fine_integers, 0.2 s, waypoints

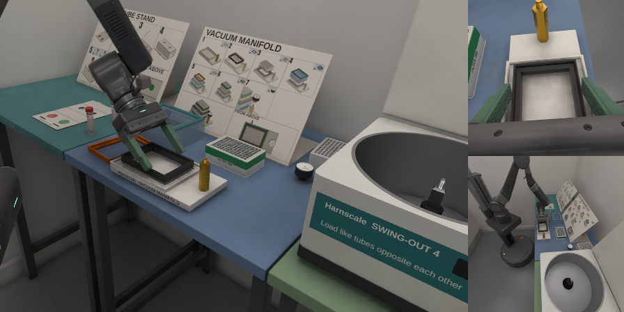R 455 146 876, 46 -58 -67, -78 -63 0, 93. Base. Camera 368 -595 1281, 29 84 -47, 96 -28 9
45537,14583,87552,23364,-11167,10323,9325,0,0,0

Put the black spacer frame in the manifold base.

45517,14649,87184,23362,-11159,10328,8400,8,3,-2
